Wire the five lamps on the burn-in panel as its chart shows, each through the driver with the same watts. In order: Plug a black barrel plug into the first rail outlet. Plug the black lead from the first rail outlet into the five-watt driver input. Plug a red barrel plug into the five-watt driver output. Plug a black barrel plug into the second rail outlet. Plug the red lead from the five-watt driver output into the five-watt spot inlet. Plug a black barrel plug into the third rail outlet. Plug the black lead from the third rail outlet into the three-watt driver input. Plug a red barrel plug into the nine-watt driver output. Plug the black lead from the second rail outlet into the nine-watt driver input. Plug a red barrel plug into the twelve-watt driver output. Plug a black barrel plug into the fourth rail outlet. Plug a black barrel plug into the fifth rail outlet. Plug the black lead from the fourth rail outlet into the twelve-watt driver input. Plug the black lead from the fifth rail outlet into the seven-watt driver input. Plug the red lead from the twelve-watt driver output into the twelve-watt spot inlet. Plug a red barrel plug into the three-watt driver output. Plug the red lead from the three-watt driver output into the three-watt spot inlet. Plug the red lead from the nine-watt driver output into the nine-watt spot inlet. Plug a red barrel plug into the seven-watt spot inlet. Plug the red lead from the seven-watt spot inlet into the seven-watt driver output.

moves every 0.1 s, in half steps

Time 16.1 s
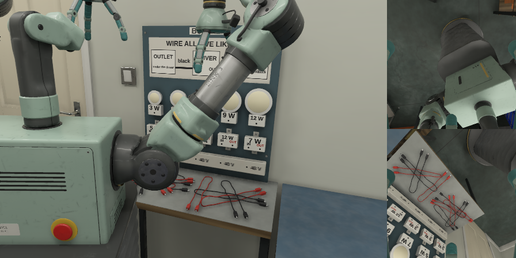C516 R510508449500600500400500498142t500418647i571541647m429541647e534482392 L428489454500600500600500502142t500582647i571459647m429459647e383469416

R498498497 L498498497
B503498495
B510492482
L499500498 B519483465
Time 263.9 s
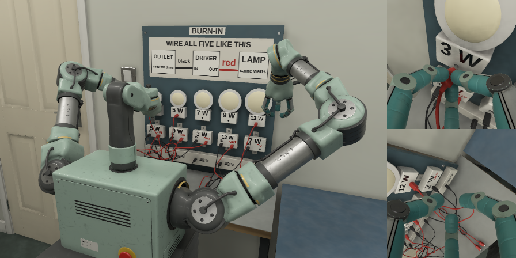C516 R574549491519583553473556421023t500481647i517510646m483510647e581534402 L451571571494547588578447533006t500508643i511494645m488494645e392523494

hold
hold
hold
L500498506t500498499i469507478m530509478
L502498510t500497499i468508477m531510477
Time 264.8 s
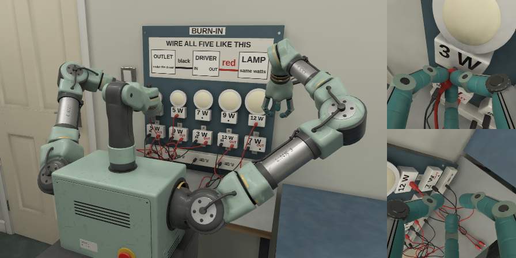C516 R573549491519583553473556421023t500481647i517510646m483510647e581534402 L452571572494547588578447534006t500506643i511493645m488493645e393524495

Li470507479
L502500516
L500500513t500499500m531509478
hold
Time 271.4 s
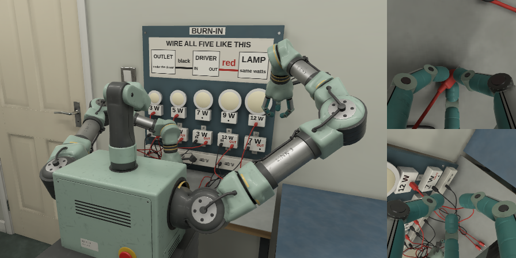C516 R574549491519583553473556421023t500481647i517510646m483510647e582534402 L479637515508599486550484415009t500511645i511494645m488494645e407558517

hold
hold
L497498499t500492496i488506493m512506493
L497496499t500499500i499500500m501500500
L496494499t500501500i501499500m499499500
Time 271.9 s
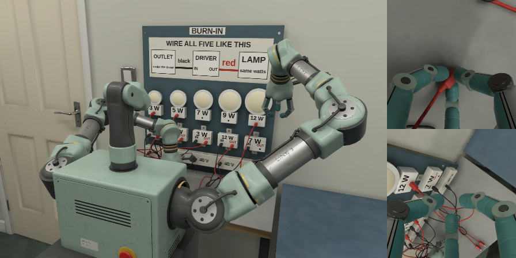C516 R574549491519583552473556421023t500481647i517510646m483510647e582534402 L479637516508599486550484415009t500512645i512494646m488494645e407558517

L496494501t500502500i502499500m498499500
L496492501
hold
hold
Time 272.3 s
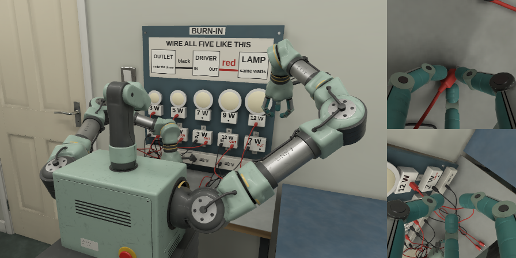C516 R574549491519583552473556421023t500481647i517510646m483510647e582534402 L479636516508599486550484415014t500514645i514493646m486493646e407558517

L497496499
Lt500499502i497500501m503500501
Lt500498501i497501501
Lm504501501
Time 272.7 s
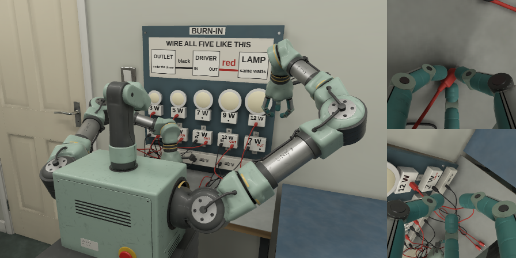C516 R574549491519583552473556421023t500481647i517510646m483510647e582534402 L479636516508599486550484415013t500513647i513493647m486493647e407557517

Lt500497498i495503497m505502497
Lt500494496i490505493m510505493
L497498499m509505494
Lt500495497i489504494m511505494
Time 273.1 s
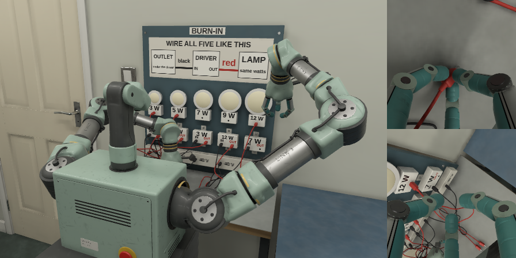C516 R574549491519583552473556421023t500481647i517510646m483510647e582534401 L479636516508599486550484415008t500510644i512495645m488494645e407557517

Lt500490495i483508490m517508490
Lt500486492i478511485m522510485
Li477511485m523510485
hold
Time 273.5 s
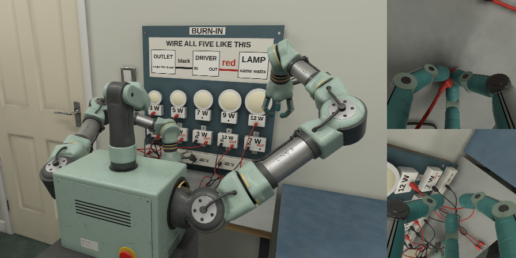C516 R574549491519583552473556421023t500481647i517510646m483510647e582534401 L479636516508599486550484415006t500508644i512496645m488495645e407557517

Li477510485
hold
Lm523510485
hold
L501490496500498500500
L504478494500496500500
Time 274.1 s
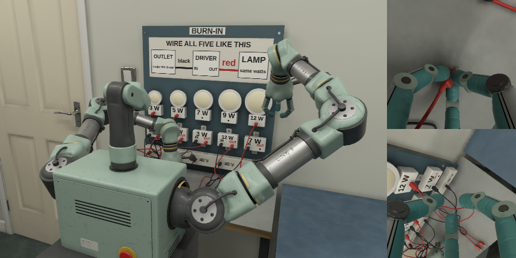C516 R574549491519583552473556421023t500481647i517510646m483510647e582534402 L479636516508599486550484415006t500508643i511496645m488495645e407557517

L511464490502494499500
L512458487502494499500i477509485m523509485
L520448484503486497500
L527434482506470494500
